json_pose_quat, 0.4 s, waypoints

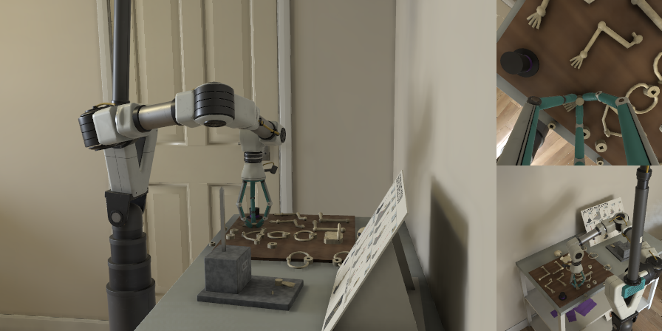R 422 65 23, -1 0 -100, 33 -94 0, 13, tips 0 -12 199, 12 7 199, -11 7 199. Camera 897 -1583 485, -28 95 -16, 96 28 -3
{"arm": {"position": [0.422, 0.065, 0.023], "rotation": [0.000, -0.985, -0.170, 0.007], "gripper": 0.013, "thumb": [0.000, -0.012, 0.199], "index": [0.012, 0.007, 0.199], "middle": [-0.011, 0.007, 0.199]}}

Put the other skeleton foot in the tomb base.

{"arm": {"position": [0.441, 0.014, 0.076], "rotation": [0.001, -1.000, -0.017, 0.006], "gripper": 0.000, "thumb": [0.000, -0.005, 0.196], "index": [0.003, 0.002, 0.196], "middle": [-0.001, 0.000, 0.195]}}
